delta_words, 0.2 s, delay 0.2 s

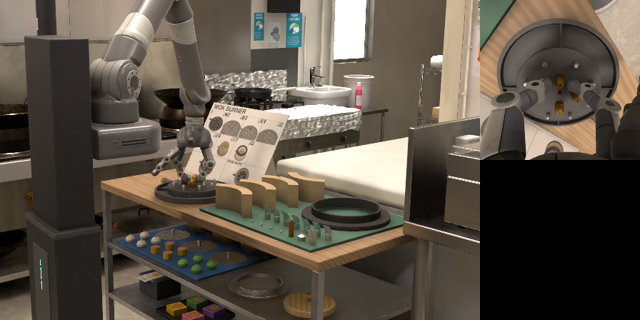R -153 558 2330, -3 100 0, -99 -3 11, 24, tips 0 -25 176, 30 124 157, 0 22 178, -30 124 157. Camera 632, 0 21 98, 100 -1 0

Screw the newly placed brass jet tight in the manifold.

R down 2 ccw 47 tipleft 1 close 10t500505500m500495500r500499501
